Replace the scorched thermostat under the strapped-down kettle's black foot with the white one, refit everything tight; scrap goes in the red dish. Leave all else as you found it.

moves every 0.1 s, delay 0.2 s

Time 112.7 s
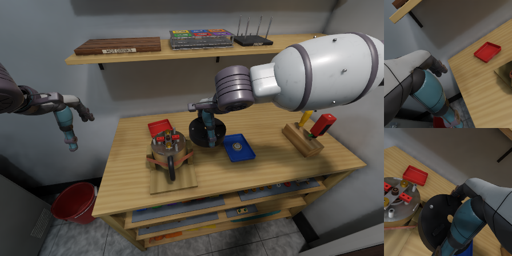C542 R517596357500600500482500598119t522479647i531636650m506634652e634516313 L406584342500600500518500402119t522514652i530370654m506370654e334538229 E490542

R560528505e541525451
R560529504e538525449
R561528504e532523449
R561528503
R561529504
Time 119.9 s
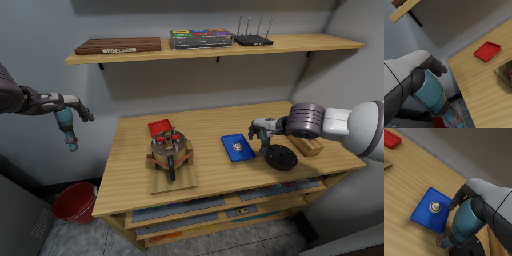C542 R566619361500600502483498598045t522510654i522597655m508554593e667540270 L406584342500600500518500402119t522514652i530370654m506370654e334538229 E490542

R437480495t500510500e469487554
R438481495t500510500i501494500e463485555
R438480496501499501500t499510500i500495500e460484552
R438480496t500511500e454484551
R438479496t500503499i500495499m500500499e450484549
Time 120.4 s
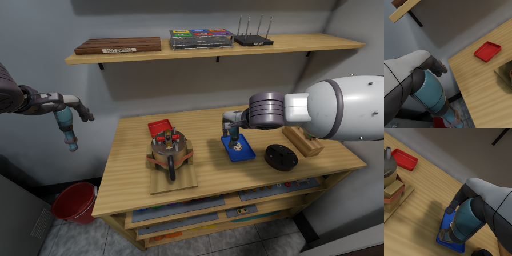C542 R534608358500600503483497598024t522525654i523584655m508554593e651532297 L406584342500600500518500402119t522514652i530370654m506370654e334538229 E490542

R438480495t501512497i502487497m500500497e445483547
R438479495501500500500t500502500i500501500m501500500e444483543
R439480495t500505499i500498499m501500500e442485539
R442482495t501510498i501493498m500500497e445486533
R455491497t499499501i499504501m499500501e455492524
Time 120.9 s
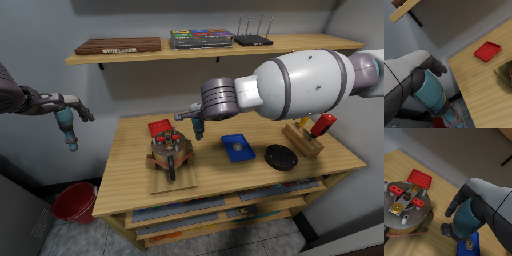C542 R502597356499600505482495598009t522536653i524577654m509554592e625524322 L406584342500600500519500402119t522514652i530370654m506370654e334538229 E490542

R472502498501500501500
R488510498m500500503
R497505500t500497500
Ri500501500
hold
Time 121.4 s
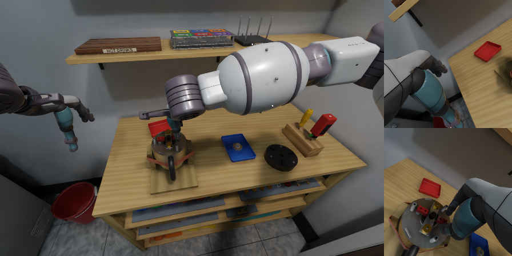C542 R485596354499600505482495598012t521535654i523581655m508554593e605521334 L406584342500600500518500402119t522514652i530370654m506370654e334538229 E490542

hold
R499503501
R499508502500499499500
R499512502
R500512501
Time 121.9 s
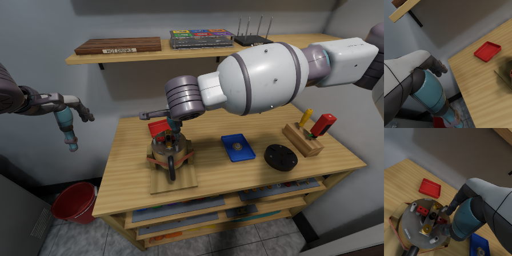C542 R485597355499600505482495598013t521534653i523581655m509554593e604522334 L406584342500600500518500402119t522514652i530370654m506370654e334538229 E490542

R500510500
R500508499
R500506500
hold
hold
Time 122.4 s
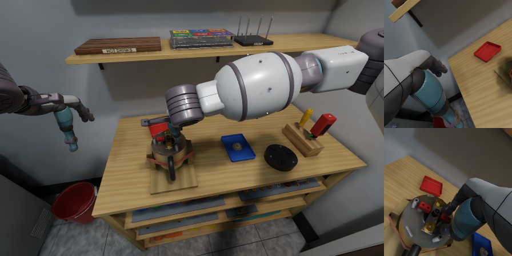C542 R485602355499600505482495598013t521534653i523581655m509554593e603525335 L406584342500600500518500402119t522514652i530370654m506370654e334538229 E490542

hold
Rt500502500i500498500
Rt500505500i500495500
hold
Rt500504500i501495500
Rt500504500i501495500
Ri501495500
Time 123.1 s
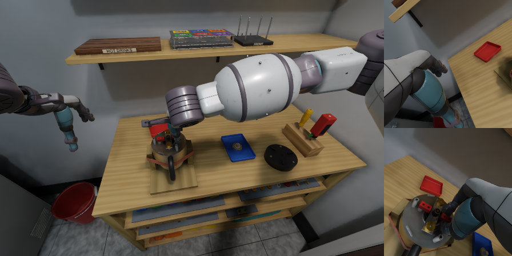C542 R485603355499600505481495598008t521538653i523578655m509554593e604526335 L406584342500600500518500402119t522514652i530370654m506370654e334538229 E490542

Rt500504500i501495500
Rt500504500i500500499
Rt500501500i500497499
Rt501510497i502487496m500500497
Rt502518493i504478492m500499496
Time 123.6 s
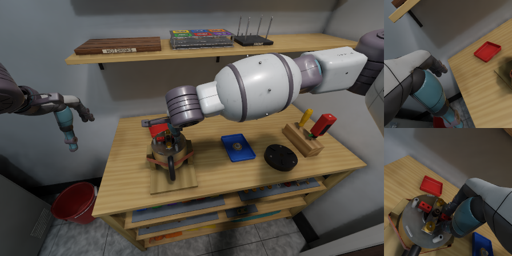C542 R485602355499600505482495598002t522542653i524574656m509554593e604526335 L406584342500600500518500402119t522514652i530370654m506370654e334538229 E490542

Rt503524491i505473489
Rt502523491m500500496
Rt502523491m500500496
Rm500500496
Ri496474489m500500496
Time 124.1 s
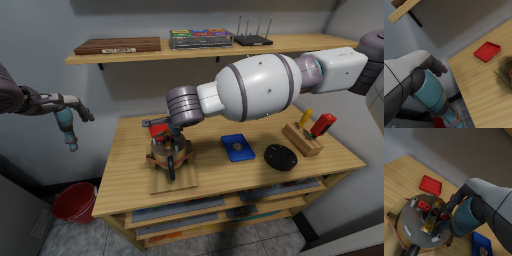C542 R485603356500600505482495598000t525544653i532571655m509554588e603526334 L406584342500600500518500402119t522514652i530370654m506370654e333538229 E490542

hold
R496499498t499524491m500500496
R496498498e499496500
R496497497t500525491m500501497e498496500
R495495497e500497500
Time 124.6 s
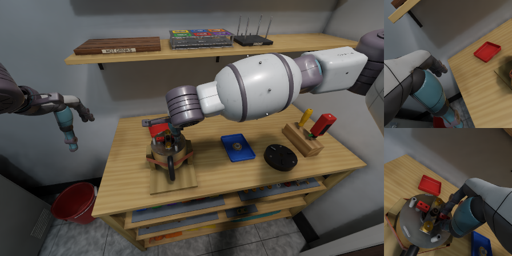C542 R486603356500600505483495598000t526543653i535570655m509554582e603526334 L406584342500600500518500402119t522514652i530370654m506370654e333538229 E490542

R496494498e502496499
R496493498t500525491i494474488m500501498
R497493498
R498492498
R499494499t508524491i502476490
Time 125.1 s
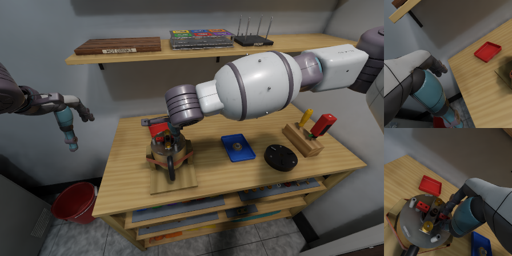C542 R485602356500600505482495598000t522543653i530571655m509555579e603524334 L406585342500600500519500402119t522514652i530370654m506370654e334538229 E490542

hold
hold
Rt508524491i498475489
hold
R500497500
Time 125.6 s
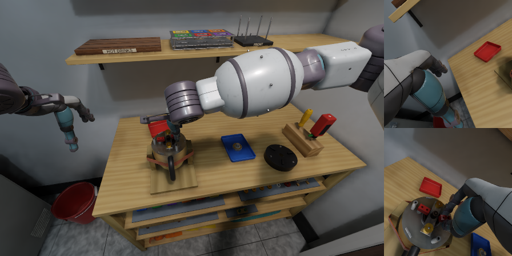C542 R485600355499600505481495598000t521545652i532570655m509556578e603523334 L406585342500600500518500402119t522514652i530370654m506370654e334538229 E490542

R500488500t509524491i503476490
R504479500
R516478498e519487489
R530484497e533490482
R545496495e545502475
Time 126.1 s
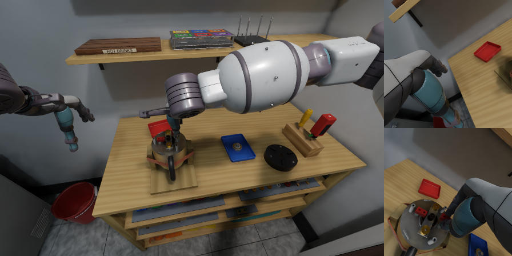C542 R486594355499600505481495598000t524543653i524571655m509556578e605521333 L406585342500600500518500402119t522514652i530370654m506370654e334538229 E490542

R553511494e551511470
R550531494e546522472
R540543497t504525491e538526476
R533555496e529533481
R527554498e522529484
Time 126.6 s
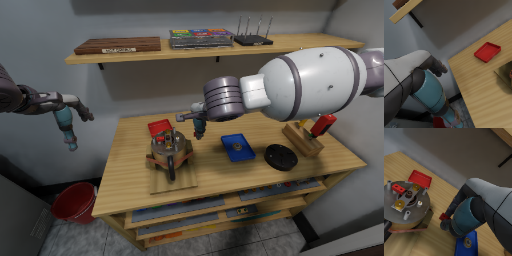C542 R508599353499600505481495598000t525543653i524571655m509556578e626523321 L406584342500600500518500402119t522514652i530370654m506370654e333538229 E490542

R524561497e517532488
R520557498e511528491
R517555498e508526493
R512549498e504523496
R507539499e500519499
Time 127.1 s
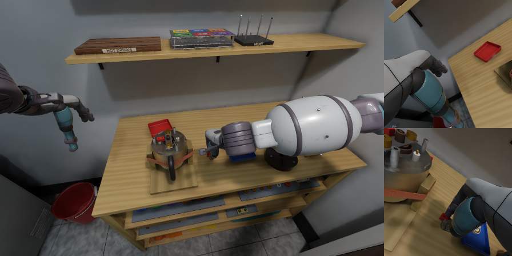C542 R522628352499600505481495598000t524543653i524571655m509556578e637539313 L406584342500600500518500402119t522514652i530370654m506370654e334538229 E490542

R502529499e497514502
R500518500t503525491
R500512500
R500508500
R500507500
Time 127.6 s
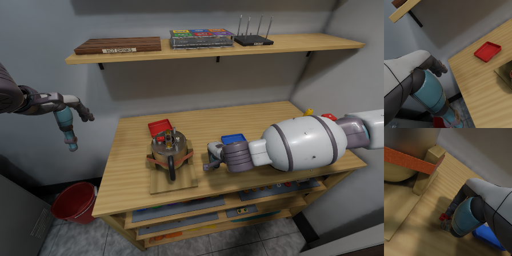C542 R524645351499600505481495598000t524543653i524571655m509556578e637548313 L406584342500600500518500402119t522514652i530370654m506370654e334538229 E490542

R500506500
R500505500
hold
hold
hold
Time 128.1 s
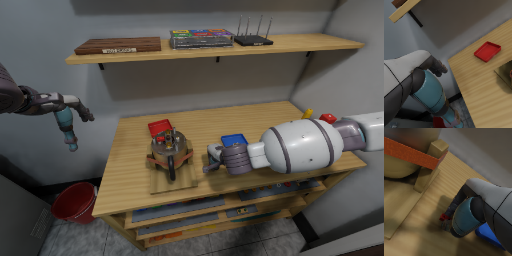C542 R524647352499600505481495598000t522543653i524571655m509556578e636550314 L406584342500600500518500402119t522514652i530370654m506370654e334538229 E490542

R501507500
R501510500
R502511500
R502511501t502524491i504475489
hold
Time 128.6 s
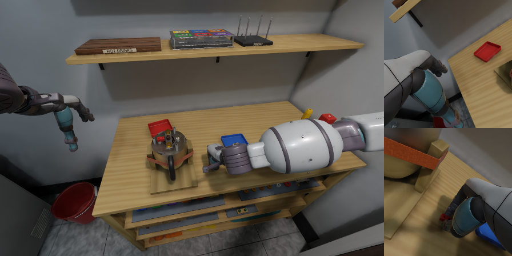C542 R524647352499600505481495598000t522544653i524571655m509556578e637550314 L406584342500600500518500402119t522514652i530370654m506370654e334538230 E490542

hold
R502507501t502518494i503480493
R503504501t501506498i501493498
R502503501t500499500i500501500
R502503501
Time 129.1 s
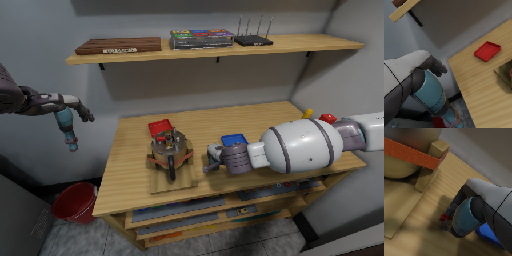C542 R524647351499600504481495598000t521544652i524572655m509556578e637550314 L406584342500600500518500402119t522514652i530370654m506370654e334538230 E490542

Rt500499500
Ri500500499
Rt499496500i499502499
Rt499492500i499507499m500499503
Rt499488501i499509500m500499505
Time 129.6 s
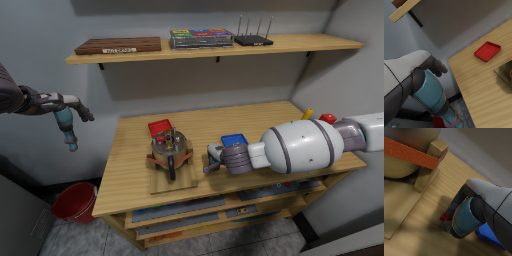C542 R524647352499600505482495598002t522543652i524575655m509556578e637550313 L406584342500600500518500402119t522514652i530370654m506370654e334538229 E490542

Rt498487501i499506500m500497507
Rt499487502i500502500m500500509
Rt499489502i500499500m500501506
Rt499490502m500500504
Rm500500503
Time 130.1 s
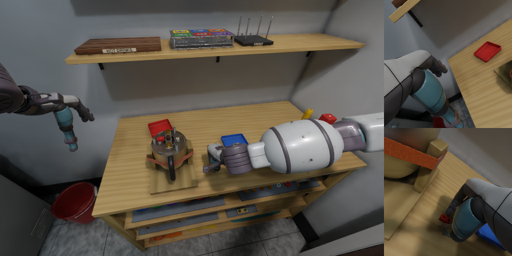C542 R524647352499600505482495598013t521535652i523583655m509553587e637550313 L406584342500600500518500402119t522514652i530370654m506370654e334538229 E490542

Ri500499500m500500503
hold
Rm500501502
R501500499e499497501
R500489499t500495502e501492500
R497474500e503486499
R489457500t501505500e499480503
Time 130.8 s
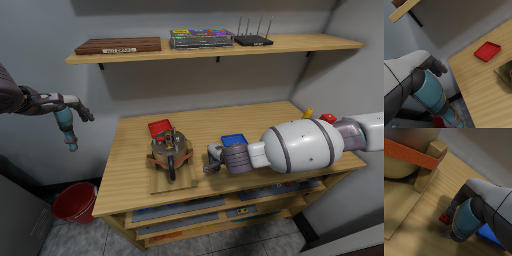C542 R524647352499600505482495598018t521530653i523582655m509554592e637550313 L406584342500600500518500402119t522514652i530370654m506370654e334538229 E490542

R482446500t501508499e493474508
R476441500e489471512
R473439502e483469515
R469440501t500502499e478468518
R466441501e474467519
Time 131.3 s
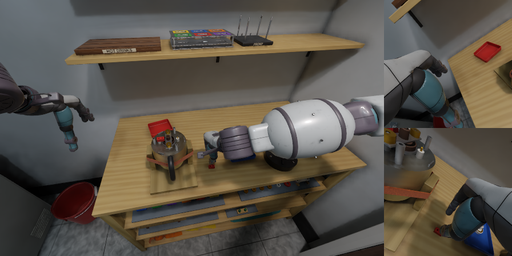C542 R518625352499600506482494598015t521533654i523581655m509555593e635539316 L406584342500600500518500402119t522514652i530370654m506370654e334538229 E490542

R461444501e466467522
R455454501500500500500e459471525
R444474501e445479531
R436489503e435487533
R434500502e431497532
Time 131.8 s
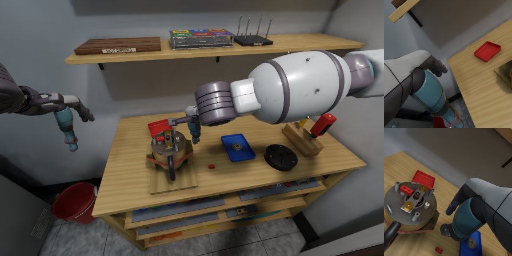C542 R499596352499600505482495598013t522535653i523581655m509555593e619523326 L406584342500600500518500402119t522514652i530370654m506370654e334538229 E490542

R441503502e438499524
R461511500
R480511500
R496513499
hold
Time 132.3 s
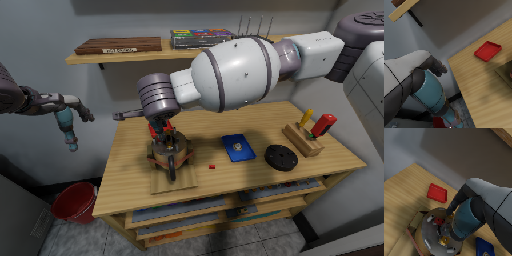C542 R470595352500600505482495598013t522535653i523581655m509555593e589520339 L406584342500600500519500402119t522514652i530370654m506370654e334538229 E490542

hold
hold
R499503500
R498505500
R499508500
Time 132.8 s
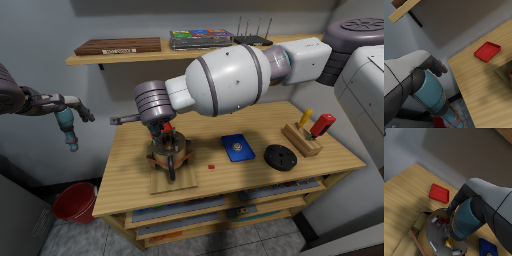C542 R468598352499600505481495598013t522535653i523581655m509555593e586523340 L406585342500600500518500402119t522514652i530370654m506370654e334538229 E490542

R500509500
R500510500
R499508500
R500505500
R500502500
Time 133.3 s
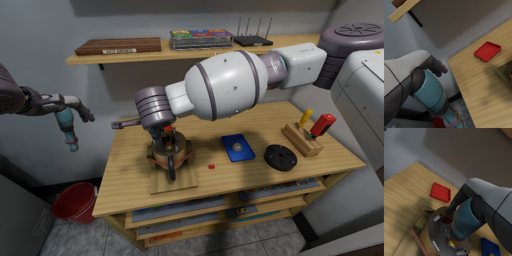C542 R468602353499600505482494598013t522535653i523581655m509555593e585525341 L406585342500600500518500402119t522514652i530370654m506370654e334538229 E490542

hold
hold
Rt500502500i501497500
Rt500504500i501495500
hold
Rt500503500i500495500
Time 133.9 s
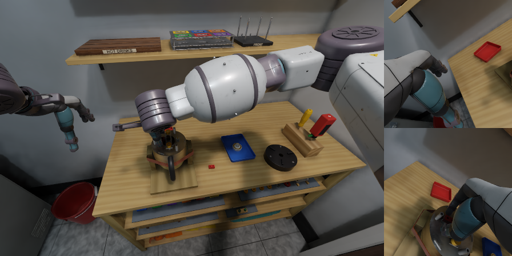C542 R468603353499600505481494598012t522535653i524580655m509555593e585526341 L406585342500600500518500402119t522514652i530370654m506370654e334538229 E490542

Rt500503500i500495500
Rt499503500i500495500
Rt500503500i501495500
Rt500504500i500501500
Rt500504500
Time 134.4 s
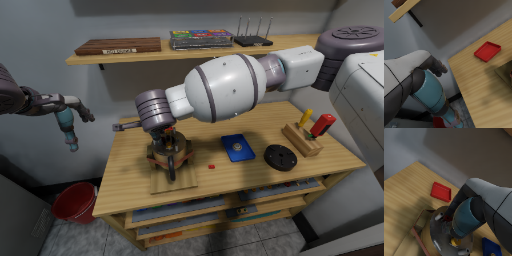C542 R468603353499600505481494598003t521541653i524574655m509555593e585526341 L406585342500600500518500402119t522514652i530370654m506370654e334538229 E490542

Rt500504499i501493498
Rt501512496i503482494m500500497
Rt502521492i504473490m500499496
Rt503523491i505473489
Rm500500496
Rm500500496
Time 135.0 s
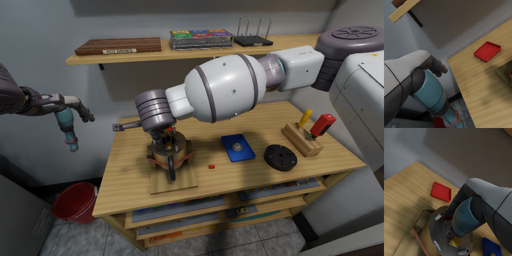C542 R468603353499600505482494598000t522543653i524572655m509555590e585526341 L406585342500600500518500402119t522514652i530370654m506370654e334538229 E490542

Rm500500496
Rm500500496
R500499499
R500497499m500500496
R500496499
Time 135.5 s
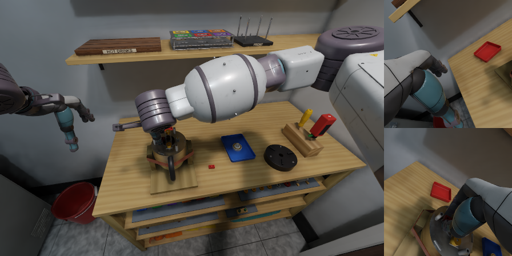C542 R468603353499600506482494598000t522543652i524571655m509554585e585526341 L406585342500600500518500402119t522514652i530370654m506370654e334538229 E490542

R500495499m500500497
R500493499
R500492499m500501498
R500493499e500492499
R500497500e500495500
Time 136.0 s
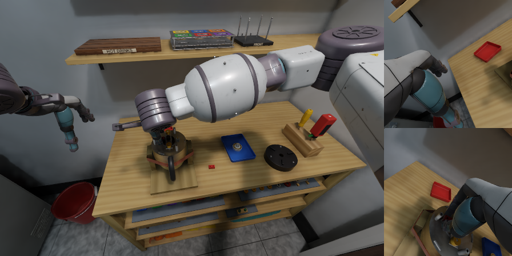C542 R468602352499600505482495598000t521543652i524571655m509554580e586526341 L406585342500600500518500402119t522514652i530370654m506370654e334538229 E490542

R500498501
R500500501
hold
hold
hold
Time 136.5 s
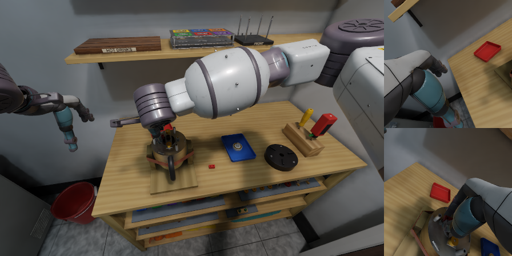C542 R468599352499600505481494598000t521543652i525571655m509555579e586523340 L406584342500600500518500402119t522514652i530370654m506370654e334538229 E490542

hold
R500488500
R503477500
R518476500e521484491
R537484500e540489485
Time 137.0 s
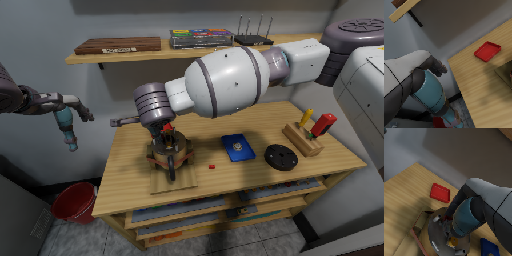C542 R468598352499600505481495598000t521543652i525571655m509555579e586522340 L406584342500600500518500402119t522514652i530370654m506370654e334538229 E490542

R554492501e558497478
R564502501e566506472
R565513502e567512468
R561523502e560520467
R553535501t505524491i504475490m500501500e552524469
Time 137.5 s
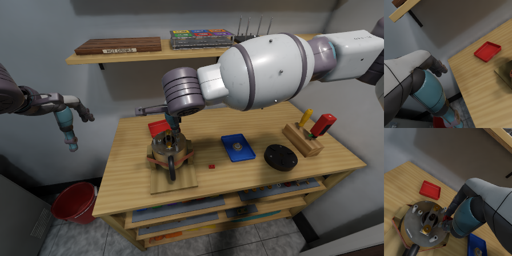C542 R488591353499600506481494598000t521543652i525571655m509555579e608519332 L406584342500600500518500402119t522514652i530370654m506370654e334538229 E490542

R547548500e543529472
R543549501e538527472
R543551501e535527471
R544551501e533525469
R543551500e530523469
